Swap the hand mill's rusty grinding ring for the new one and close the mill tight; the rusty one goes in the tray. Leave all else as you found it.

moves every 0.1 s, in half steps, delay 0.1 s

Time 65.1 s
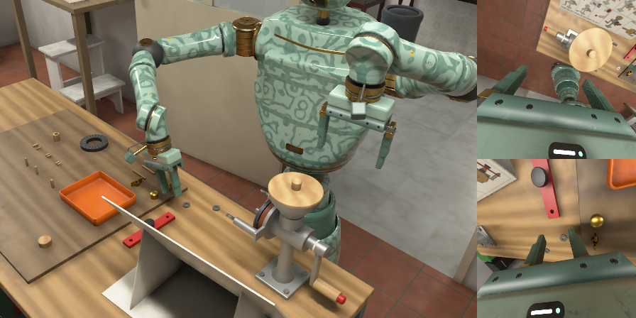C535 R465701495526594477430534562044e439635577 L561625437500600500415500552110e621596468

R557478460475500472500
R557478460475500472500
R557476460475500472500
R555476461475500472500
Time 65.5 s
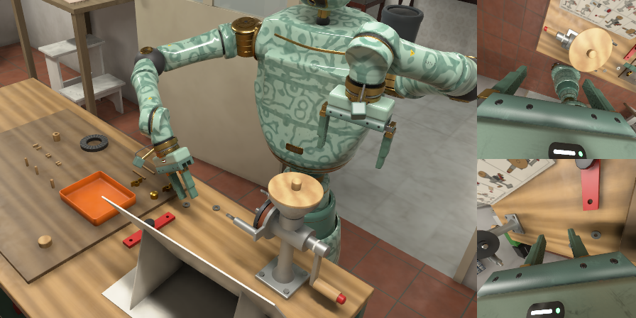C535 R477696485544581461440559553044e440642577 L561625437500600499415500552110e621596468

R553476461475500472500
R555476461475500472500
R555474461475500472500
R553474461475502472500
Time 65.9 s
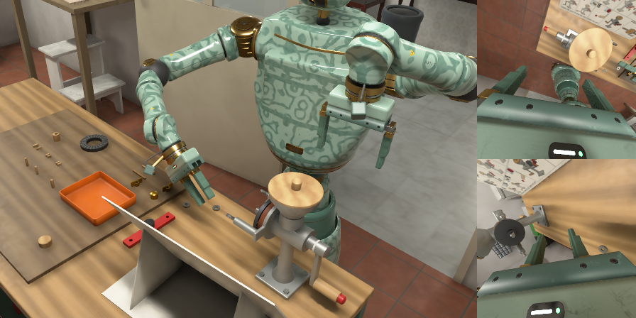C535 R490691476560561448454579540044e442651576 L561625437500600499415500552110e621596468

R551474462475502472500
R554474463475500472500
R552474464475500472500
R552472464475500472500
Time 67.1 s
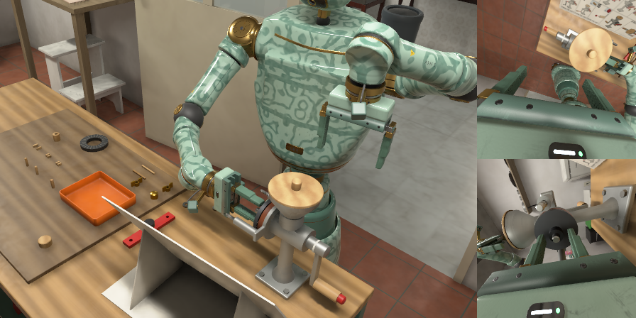C535 R522678452575500434500600500044e470678560 L561625437500600499415500552110e621596468

hold
hold
hold
hold
R501500502500500500460
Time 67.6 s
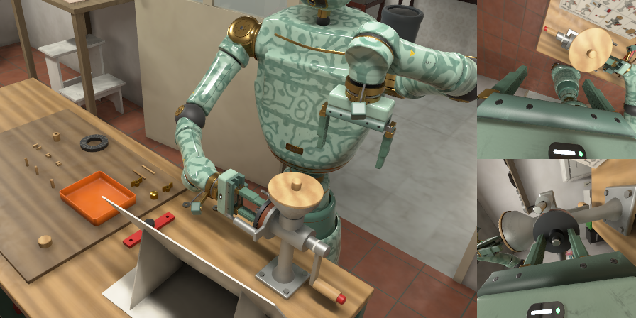C535 R523678451575500434499600500044e471678558 L561625437500600499415500552110e621596468

R501500502500500500460
R500498500500500500460
R500500500500500500490
R497500503500500500490
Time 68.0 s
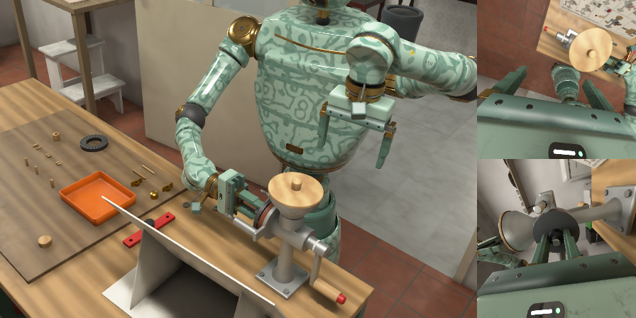C535 R523678451575500434499600500028e471678558 L561625437500600499415500552110e621596468

R485500513500500500490
R469500528
R450500544
R439500553501500502500
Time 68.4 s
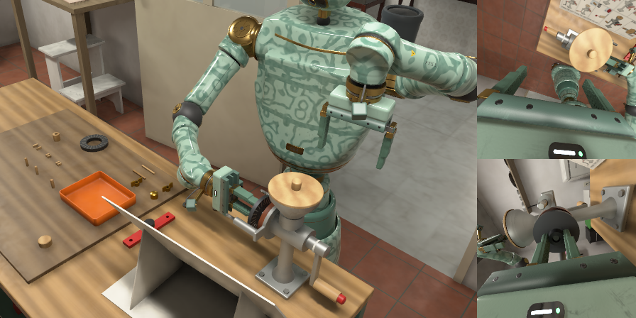C535 R519678455575500434499600500028e469678561 L561625437500600500415500552110e621596468

R444506550507500508500
R459508537513500515500
R474514524518500520500
R480516516521498523500
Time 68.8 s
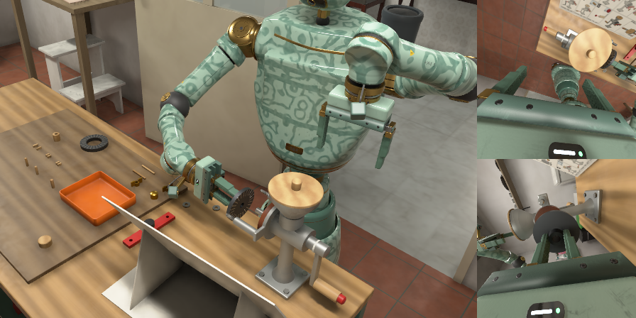C535 R507681464574513434491599508028e458675572 L561625437500600500415500552110e621596468

R482518516522498525500
R484520515521500527500
R482520516522500527500
R482518516522500527500
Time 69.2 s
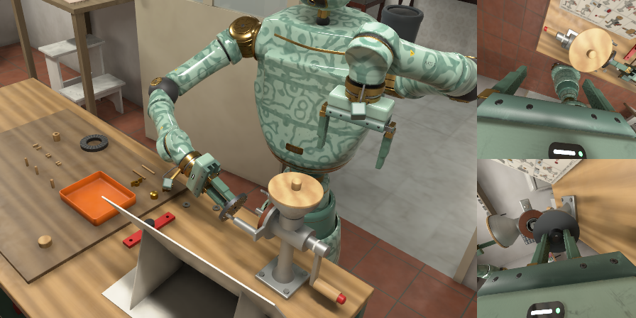C535 R503686468569539439471592525028e450663571 L561625437500600500415500552110e621596468

R482518516522500525500
R480518516522500525500
R480518516522500527500
R480518516522500527500
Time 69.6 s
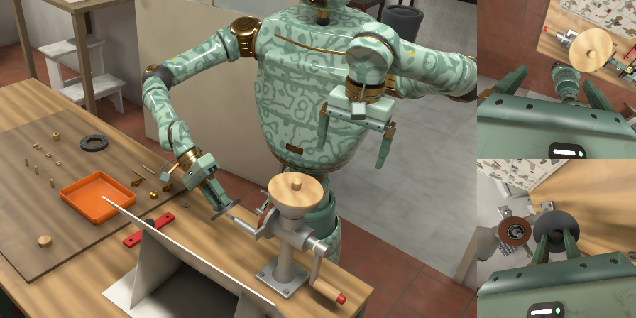C535 R499691471558562448453578541028e446652569 L561625437500600500415501552110e621596468

R480518518522500525500
R478518519522500525500
R478516519522500527500
R480516518524500526500
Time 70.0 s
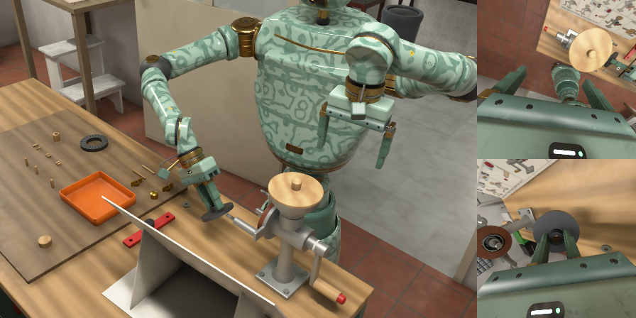C535 R494696475544581461439559554028e446643564 L561625437500600499415501552110e621596468

R478516517524500526500
R478516517522498525500
R478514519522498525500
R478514519522500527500
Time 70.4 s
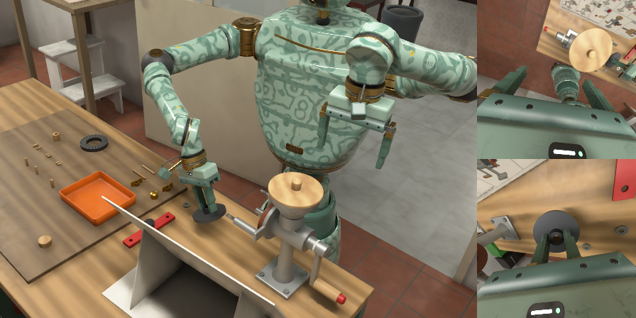C535 R488700479526594478430534562028e448635558 L561625437500600499415501552110e621596468

R478512519522500527500
R478514519522500527500
R482524516519500523500
R487534512515500516500
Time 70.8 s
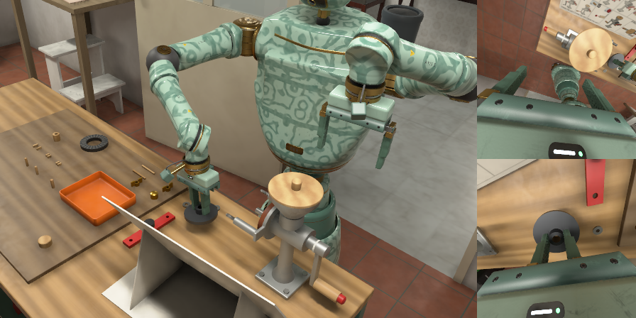C535 R483704482506600495425508566028e454630550 L561625437500600499415501552110e621596468

R494540508509500508500
R499538504
R501528502
R502516501
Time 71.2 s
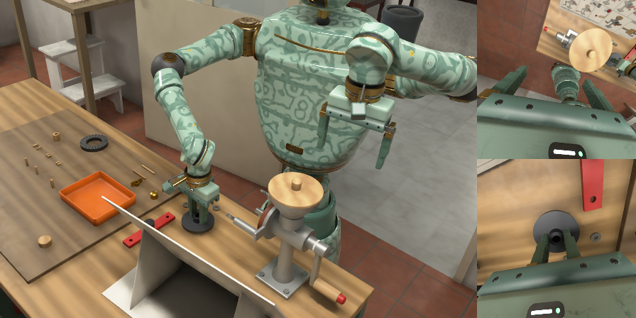C535 R482714484500600500425500566028e457633547 L561625437500600500415500552110e621596468

R502504501
R502504501500500500500
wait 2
R502504501500500500540
R502504501500500500540
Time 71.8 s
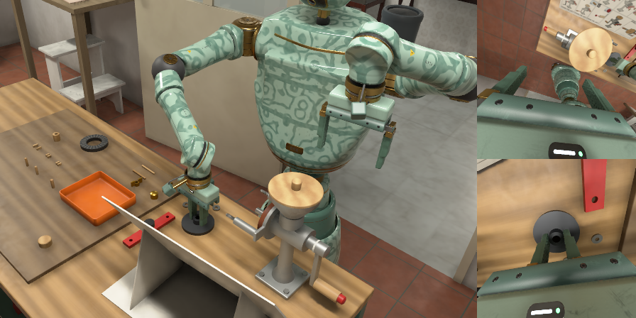C535 R482714484500600500425500567028e458634546 L561625437500600499415500552110e621596468

R502504501500500500540
R501500502500500500540
R499500502500500500536
hold
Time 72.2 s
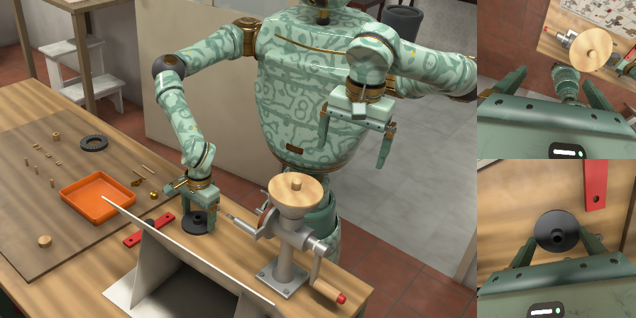C535 R482715484500600500425500566083e458634546 L561625437500600500415500552110e621596468

R502488499
R502470499
R507456496494500495500
R519452486487500485500
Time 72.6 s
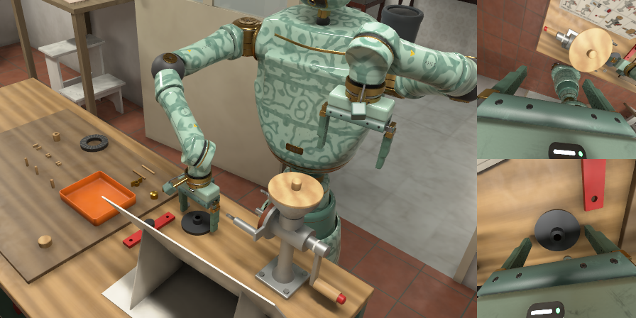C535 R482712484500600500425500566104e457632546 L561625437500600500415500552110e621596468

R527458479481500477500
R533472476478500473500
R534480473476500474500
R534480473476500474500
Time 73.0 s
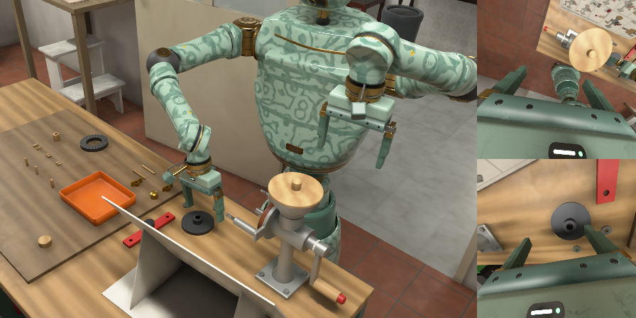C535 R488704479515598487427520565104e453632551 L561625437500600500415500552110e621596468

R533478476478500473500e486522523
R534478475477500471500e489526520
R534478475475500472500
R533478476476500474500
